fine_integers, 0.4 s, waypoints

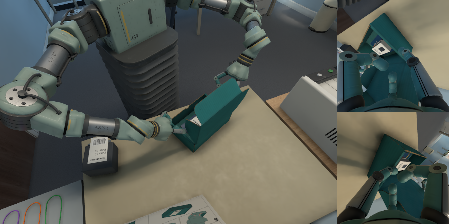R 443 -124 82, 0 67 -74, 0 74 67, 13, tips 0 6 144, 16 9 108, -16 9 108. L 476 142 120, -1 -53 -85, 22 82 -52, 25, tips 0 24 156, 16 -9 108, -16 -9 108. Base. Camera 725 -347 704, -48 33 -81, 65 76 -7
44264,-12444,8180,-16,-29314,-11274,1302,0,576,14375,1648,946,10832,-1626,936,10821,47581,14190,11952,3344,29486,-8512,2491,0,2397,15568,1614,-902,10790,-1635,-949,10801,0,0,0

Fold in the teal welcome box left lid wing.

44263,-12276,7597,-27,-29318,-11204,2111,0,-1829,15455,1692,942,10778,-1620,947,10804,52459,20392,14945,7270,25780,-12088,951,0,49,14645,1527,-838,10788,-1690,-1002,10846,7,-32,-2
